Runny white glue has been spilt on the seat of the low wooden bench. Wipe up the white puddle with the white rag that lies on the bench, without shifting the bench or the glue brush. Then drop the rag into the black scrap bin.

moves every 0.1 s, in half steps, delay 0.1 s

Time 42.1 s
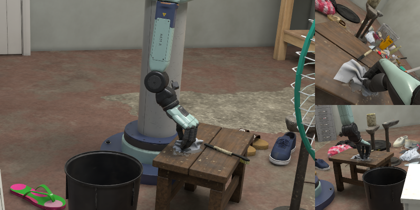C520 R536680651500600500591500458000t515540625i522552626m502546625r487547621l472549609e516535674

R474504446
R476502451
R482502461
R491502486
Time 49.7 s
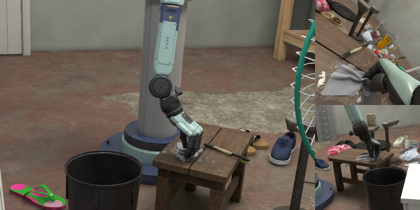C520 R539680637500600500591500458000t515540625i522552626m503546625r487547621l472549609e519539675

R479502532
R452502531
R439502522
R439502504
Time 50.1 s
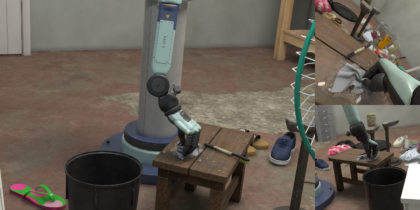C520 R536680641500600500591500459000t515540625i522552626m503546625r487547621l472549609e517537675

R448504486
R473504470
R498504461
R523502460
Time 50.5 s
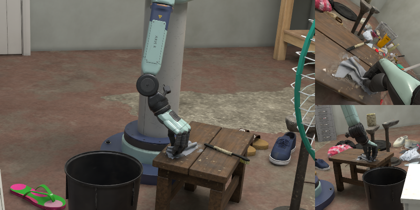C520 R529680639500600500591500458000t515540625i522552626m503546625r487547621l472549609e513538675

R539502469
R540502485
R531502505
R512502524
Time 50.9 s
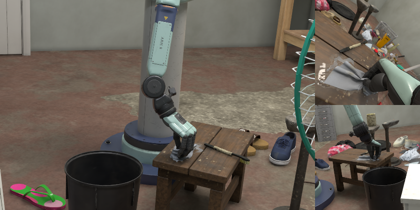C520 R534680635500600500591500458000t515540625i522552626m503546625r487547621l472549609e517540676

R495502536
R489502530
R491502518
hold
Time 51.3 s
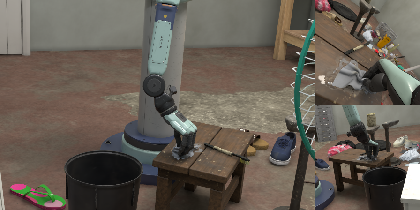C520 R534680639500600500591500458000t515540625i522552626m503546625r487547621l472549609e516538675

hold
hold
R499478497
R498454495
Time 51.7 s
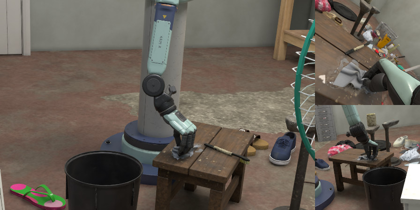C520 R534680640500600500591500458000t515540625i522552626m503546625r487547621l472549609e516538675

R496420482
R494400472
R491392452
R490400438
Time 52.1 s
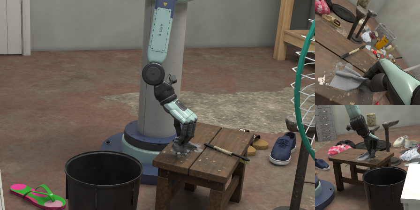C520 R533668637500600500591500458000t515540625i522552626m503546625r487547621l472549609e516528672

R487422430
R488448433
R490472454
hold
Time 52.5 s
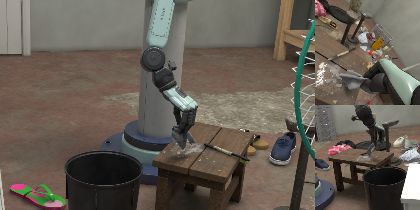C520 R531655626500600500591500458000t515540625i522552626m503546625r487547621l472549609e518517670

hold
hold
hold
hold
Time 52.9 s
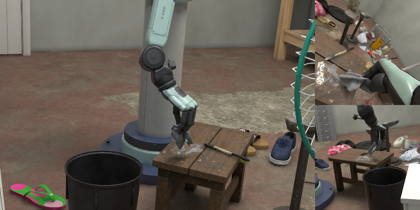C520 R531655625500600500591500459000t515540625i522552626m503546625r487547621l472549609e518517670

hold
R508504523500498500500
R520508549500494500500
R532514580500490500500
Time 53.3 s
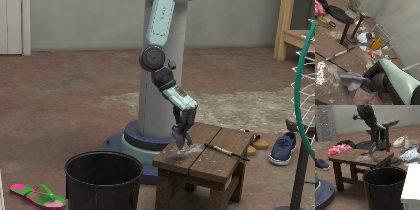C520 R531655626500600500591500459000t515540625i522552626m503546625r487547621l472549609e518517670

R540518600500488500500
R544524614500488500500
R544532614500486500500
R536558596502486501500
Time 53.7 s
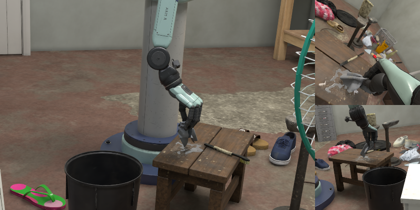C520 R537658642500600500594500465000t515540625i522552626m503546625r487547621l472549609e519514670

R526584570502486501500
R515596540501486498500
R508594520501486498500
R502574505500488500500
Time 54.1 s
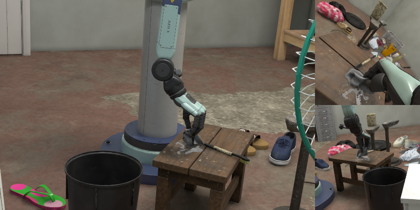C520 R542671653500600500596500472000t515540625i522552626m503546625r487547621l472549609e520523671

R501554503500490500500
R500528500
R500512500
hold
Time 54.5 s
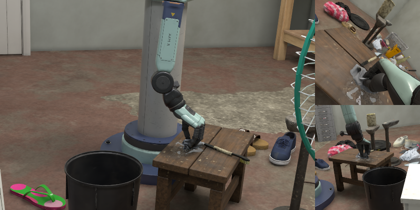C520 R542679654500600501597500478000t515540625i522552626m503546625r487547621l472549609e521534674

hold
R498502499
R490502493499498502500
R484502483
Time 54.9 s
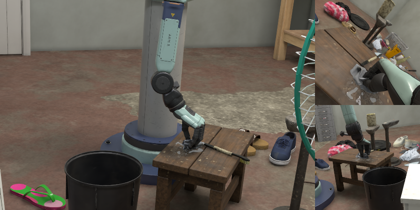C520 R542679653500600500597500478000t515540625i522552626m503546625r487547621l472549609e521535674

R491500470
R509502462
R528502460
R538504470
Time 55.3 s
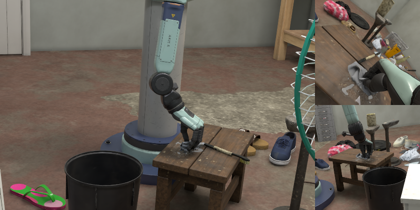C520 R541680649500600500598500478000t515540625i522552626m503546625r487547621l472549609e521536675

R538504488
R530504507
R511502526
R491502538
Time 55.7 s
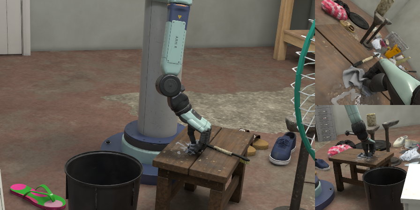C520 R547680647499600500598501479000t515540625i522552626m503546625r487547621l472549609e525537675

R470502541
R461502531
R462502512
R470502493
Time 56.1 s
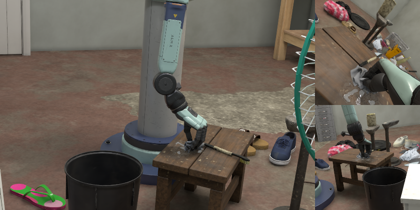C520 R542680653499600500598501478000t515540625i522552626m502546625r487547621l472549609e523536675

R488502476
R507502465
R520502466
R529502475
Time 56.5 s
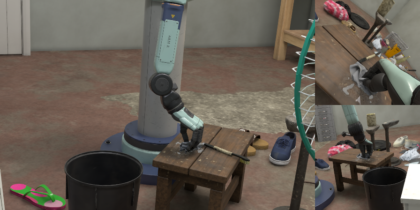C520 R541680649500600500598500478000t515540625i522552626m503546625r487547621l472549609e521536675

R525502495
R516502513
R496502534
R476502546
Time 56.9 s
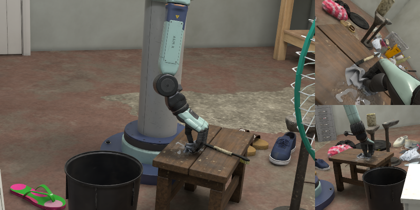C520 R544680648499600500598501479000t515540625i522552626m503546625r487547621l472549609e524537675

R454504548
R445502541
R445502523
R452502506500500500500
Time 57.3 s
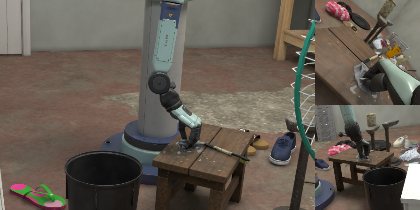C520 R538680655500600500598500479000t515540625i522552626m502546625r487547621l472549609e520535674

R472502485
R491504475
R511502470
R525502475
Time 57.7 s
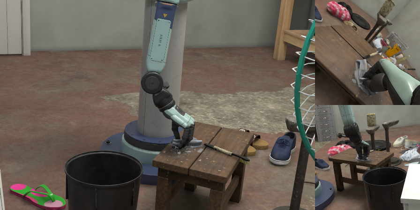C520 R533680654500600500598500479000t515540625i522552626m503546625r487547621l472549609e517536674

R530502491
R525502509
R511502526
R492502537
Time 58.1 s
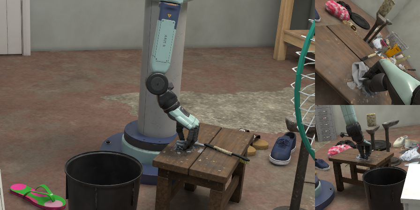C520 R537680652499600500598500479000t515540625i522552626m503546625r487547621l472549609e519536674

R472502537
R459502530
R459502513
R469504495
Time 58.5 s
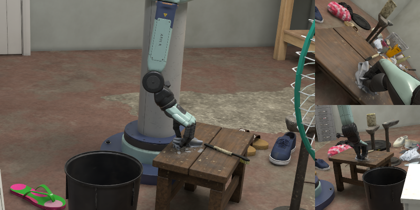C520 R533680657500600500598500479000t515540625i522552626m502546625r487547621l472549609e517535674

R495504470
R520502454
R544502446
R559502452
